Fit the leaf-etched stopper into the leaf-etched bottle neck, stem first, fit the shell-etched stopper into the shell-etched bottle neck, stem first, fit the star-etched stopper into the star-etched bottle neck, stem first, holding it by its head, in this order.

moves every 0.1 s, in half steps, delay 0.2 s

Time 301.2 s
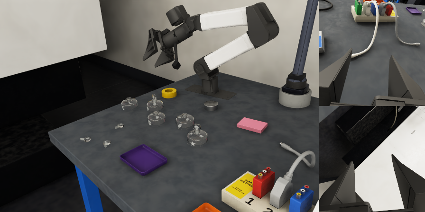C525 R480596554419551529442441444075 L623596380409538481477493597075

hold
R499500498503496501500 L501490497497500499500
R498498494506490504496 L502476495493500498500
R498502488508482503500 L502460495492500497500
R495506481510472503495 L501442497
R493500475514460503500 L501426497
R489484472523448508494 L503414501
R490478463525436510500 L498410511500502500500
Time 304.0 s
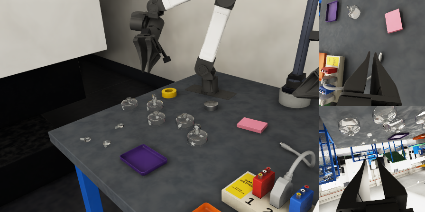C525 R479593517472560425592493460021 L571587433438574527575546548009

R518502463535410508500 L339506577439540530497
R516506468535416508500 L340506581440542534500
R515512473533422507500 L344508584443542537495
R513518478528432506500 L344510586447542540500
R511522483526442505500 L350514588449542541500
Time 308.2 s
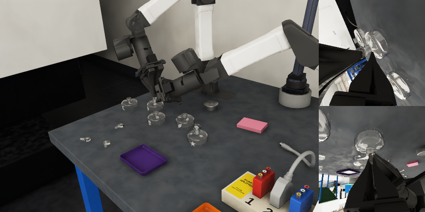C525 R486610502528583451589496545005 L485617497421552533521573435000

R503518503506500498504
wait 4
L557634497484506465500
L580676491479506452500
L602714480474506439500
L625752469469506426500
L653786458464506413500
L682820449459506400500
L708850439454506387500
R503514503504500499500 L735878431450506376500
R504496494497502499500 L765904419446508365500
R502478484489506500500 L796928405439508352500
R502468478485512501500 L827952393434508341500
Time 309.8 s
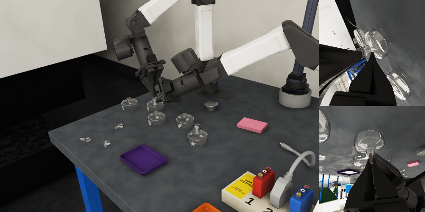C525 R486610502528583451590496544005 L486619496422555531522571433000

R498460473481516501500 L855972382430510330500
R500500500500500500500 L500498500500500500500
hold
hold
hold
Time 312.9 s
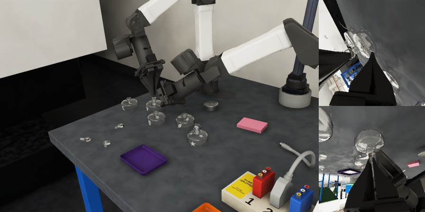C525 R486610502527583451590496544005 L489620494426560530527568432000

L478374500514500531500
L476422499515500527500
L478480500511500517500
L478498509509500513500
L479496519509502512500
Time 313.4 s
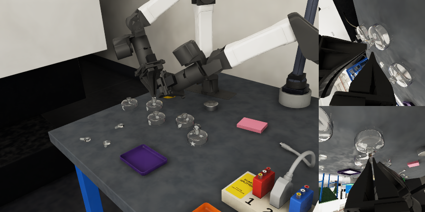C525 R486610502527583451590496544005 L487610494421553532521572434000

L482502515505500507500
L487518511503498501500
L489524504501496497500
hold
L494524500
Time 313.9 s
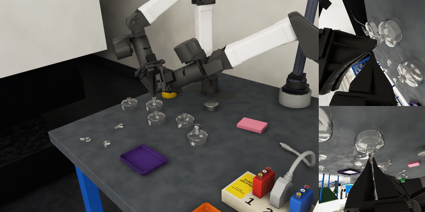C525 R486610502527583451590496544005 L485607495418547533516574435000

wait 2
L497524503
L500530504500498494500
L500538506499498492500
L503546507500496489500
L505556507499496487500
L505562507499496485500
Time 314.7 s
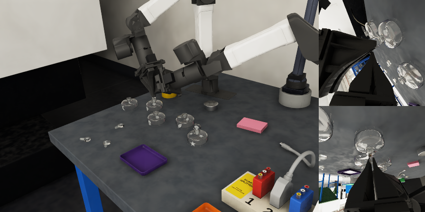C525 R486610502527583451590496544005 L484608495418547533517575436000

L499556509500496489500
L495546510500496496500
L494538511
L494530511
hold
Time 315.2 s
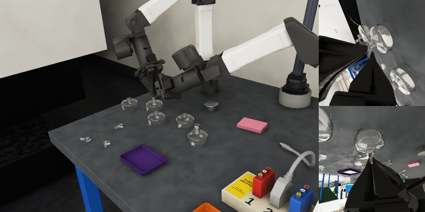C525 R486610502527583451590496544005 L484613496420550532520574436000

hold
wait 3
L499522509500498496500
L504532509499500492500
L507538512498500490500
L511548513497500486500
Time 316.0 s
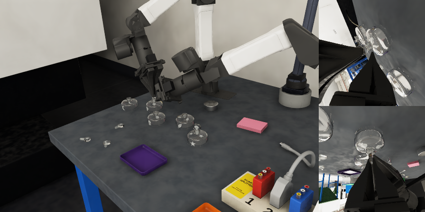C525 R486610502527583451590496544005 L485615496420551532521574436000

L519566510495500482500
L526582507493500477500
L534596504490500474500
L541610501488498470500
L545620500488498468500
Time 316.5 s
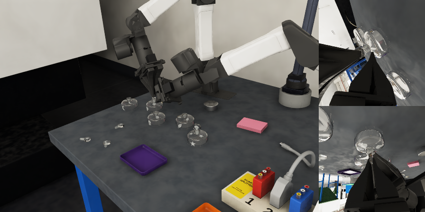C525 R486610502527583451590496544005 L485617496421552532522573435000

L548628496487498466500
L548628496
L548628496487500466500
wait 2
L570668486482500453500
L592708477475500441500
L616744466470500428500
R502500499499502498500 L641778454465500415500
R501488491495506498500 L667810444461500404500
R501476485489510500500 L693842434456500391500
R500468478485516499500 L722868425449502380500
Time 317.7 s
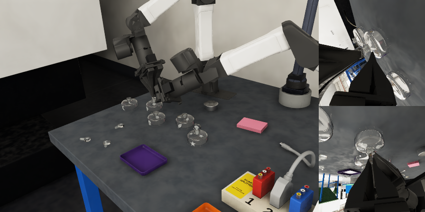C525 R486610502527583451590496544005 L485618496422554531524571434000

R498462473483520500500 L747890418446502371500
R499458468479524502500 L752894415445502369500
R500454466477524502500
R500458466477524502500
R500468466478522500500
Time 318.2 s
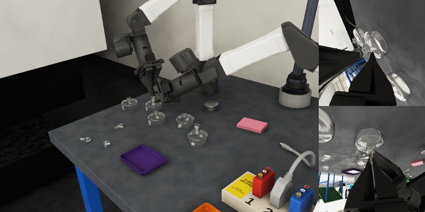C525 R485609502523583450593497538005 L485619496423556530525571434000

R498480473
R498490484 L751882416447504373500
R499500492494508500500 L725858428450504382500
R501508497498504501500 L695828440455504395500
R502508499 L667794450460504408500
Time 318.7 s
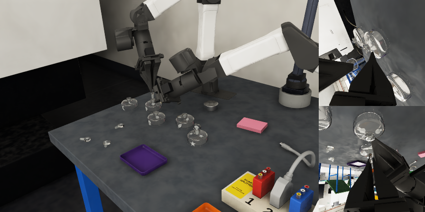C525 R485604499518579442596500529005 L485620496423556530526571434000

L642764458467502420500
L618730467472502434500
R500502500499502503500 L596694478477502445500
L574658486482502458500
R502502499 L560626494485502467500
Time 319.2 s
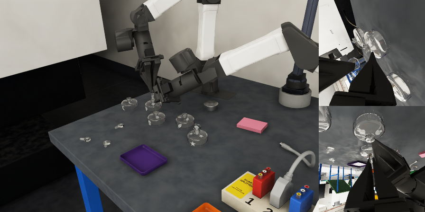C525 R485605499517579442596500528005 L485618496422555531525572435000

L558622495485502467500
hold
L562624493
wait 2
L557620493484502463500
L551606493485502467500
L540566498489502476500
L530530501492502484500
L529524493492500484500
L528524485
L526502484495500491500
L525480482499500496500
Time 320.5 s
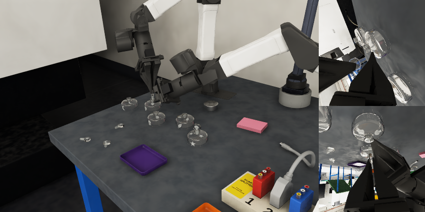C525 R485606499517579442596500528005 L483617497420551532522574437000

R500492504 L530464473499500498500
R500486506 L535448467
R504488505501506502500 L542436458501498502500
R511492500503508501500 L551424444499496503500
R521490488503514503500 L564422422495492498500
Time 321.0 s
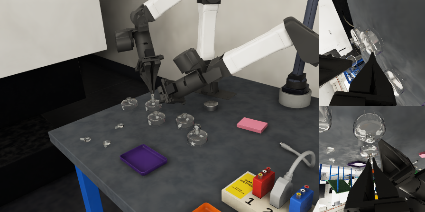C525 R485606499517579442596500528005 L489617494422555531526572436000

R533488474505520502500 L577422404492488495500
R545492455507526502500 L589422393490484491500
R553492437507534502500 L604426385489484487500
R558494418508544503500 L617438380486482482500
R559498404508554503500 L625448379488482479500
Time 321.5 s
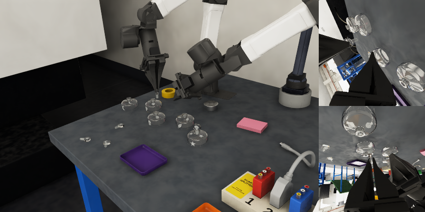C525 R490604495514580442597500523005 L502610481425560525534569436000

R557502399506558504500 L626456383487482477500
R550506401505562502500 L624466388488484475500
R535514414507562502500 L616470400488484475500
R524520429509558501500 L607474411488486475500
R511522446507550502500 L597482424491488476500
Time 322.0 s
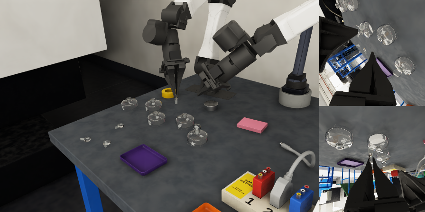C525 R504603479504583445600501508005 L520599462428568515546563437000

R503526463 L587488436491492478500
R496522478504530500500 L574494448493492481500
R493518488 L559500458
R493516494501514502500 L545504472495496487500
L533504481
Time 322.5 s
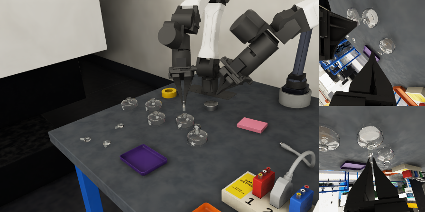C525 R507606470493585448599501487005 L533595451434575508556556439000

hold
hold
hold
hold
R505502496496502501500
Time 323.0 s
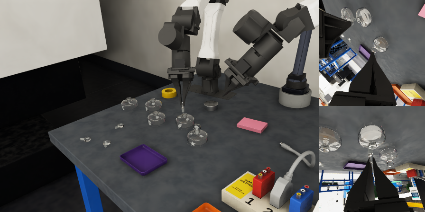C525 R507606470490585448599501484005 L535596450437577508558554439000

R508496493493502505500
R509492490491502504500
R510488487490502506500
hold
R503492490491502505500
hold
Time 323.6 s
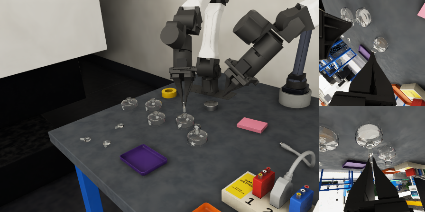C525 R508605469490583446599501484005 L535596450437577508558554439000

hold
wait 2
R500510500500502500500
R498518501504502499500
R496522501506502498500
R496524501
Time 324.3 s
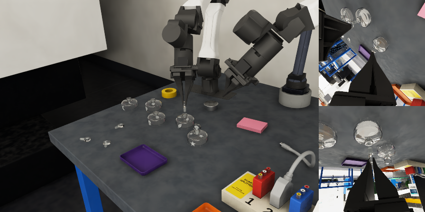C525 R508605468489582444599502484005 L535596450437577508558554439000

hold
R497516499504502500500
R497512499
hold
hold
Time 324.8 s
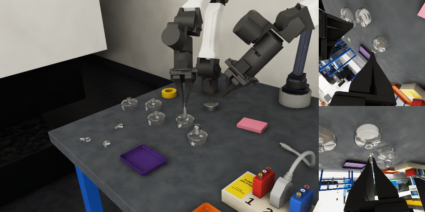C525 R508606468490584446599501484005 L536596450437577508558554439000

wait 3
R497510497
R497512497
R493516498500504500500
R494518500
R496518500496504500500
R500516500493502498500
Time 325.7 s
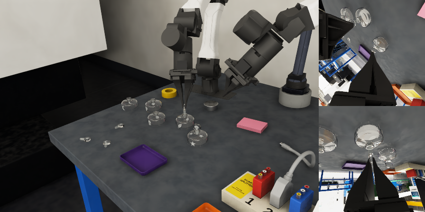C525 R508607468490584446599502484005 L536596450437577508558554439000

R502514499491502499500
R500510500
R499504498
R499500496
hold
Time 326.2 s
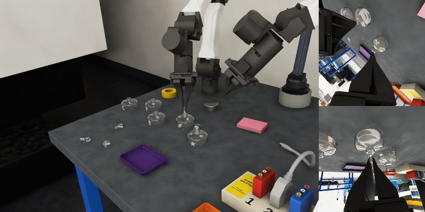C525 R508610468489583446599502483005 L536596450437577508558554439000

hold
R501504504498504501508
R503512514504504500500
R514528531514508497500
R523544549522512491500
R529558568532516488500
R536568583539518485500
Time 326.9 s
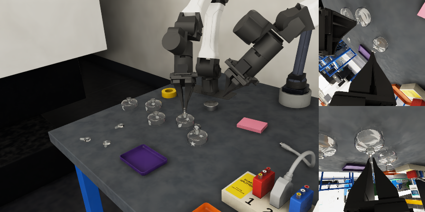C525 R508610468489583445599502483005 L536596450437577508558554439000

R538572588541520484500
R539570590544522485500
R532560578536520488500
R525546559529518491500
R514520537519514493500
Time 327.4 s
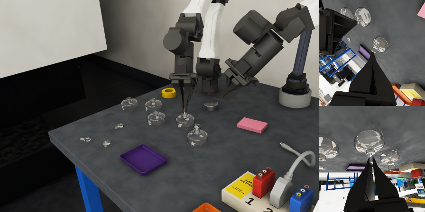C525 R508611469486583446597501476005 L536596450437577508558554439000

R506494515508510499500
R499478503503508501500
R496466495499506503500
R493462494497504503500
R493462488493504505500
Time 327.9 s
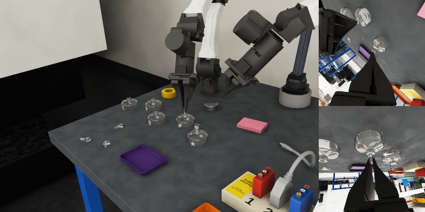C525 R508610469482583447596501470005 L536596450437577508558554439000

hold
hold
hold
R496474491
hold
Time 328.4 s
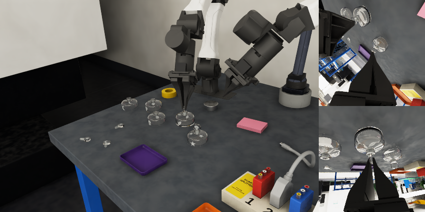C525 R508608469482583448595502469005 L536596450437577508558554439000

hold
R498496494499500503504
R502516499502500499500
R503526501
R505530502504502499516
R505530502
hold
R501514497
hold
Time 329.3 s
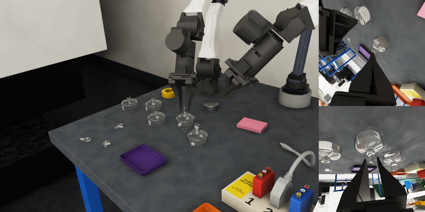C525 R508611470482584449595501469021 L536596450437577508558554439000

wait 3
R499492503501502502500 L504492494497496503500
R497474503499502503500 L497490497497492510500
R501460502498498501500 L492492495497486514500
R504450500496494501500 L486494491496478519500
R503440497494490500500 L479494485495470526500
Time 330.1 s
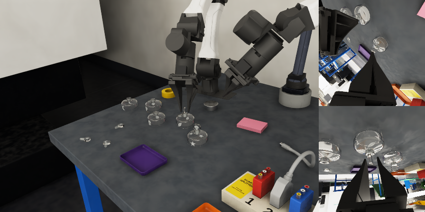C525 R508611469482584449595501469021 L536596450437577507558553439000

R506440493494482500500 L472492483495464532500
R510454492499474498500 L465492481494458541500
R511466489504464494500 L459494477494452545500
R511474483506456493500 L454512475491448544500
R508482477505448492500 L451528474491446542500
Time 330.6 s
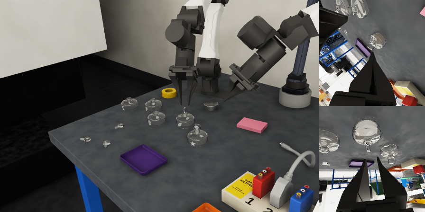C525 R508604469484583447596501473021 L535600448432573497562556445000

R509490473503442492500 L448530471491446542500
R512494470502436493500 L447536469492448540500
R514492465500434494500 L455542468492452535500
R515492460498432494500 L462534469493458533500
R515490460496430495500 L467522474496464529500
